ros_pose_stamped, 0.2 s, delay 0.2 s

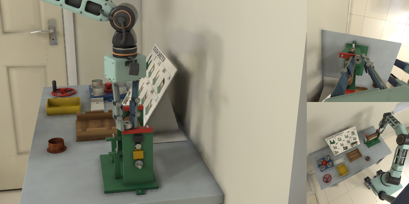R 587 -271 206, 0 0 -100, -91 -42 0, 28. Base. Camera 477 -1395 658, 15 93 -33, 99 -16 -1
pose: {position: {x: 0.5872, y: -0.2714, z: 0.2059}, orientation: {x: 0.842, y: -0.539, z: 0.000, w: 0.002}}
gripper: {position: 0.0283}
base: {forward: 0.0000, left: 0.0000, turn_left: 0.000}

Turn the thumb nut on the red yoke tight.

pose: {position: {x: 0.5869, y: -0.2721, z: 0.2069}, orientation: {x: 0.511, y: -0.860, z: 0.001, w: 0.003}}
gripper: {position: 0.0002}
base: {forward: -0.0001, left: 0.0000, turn_left: 0.000}
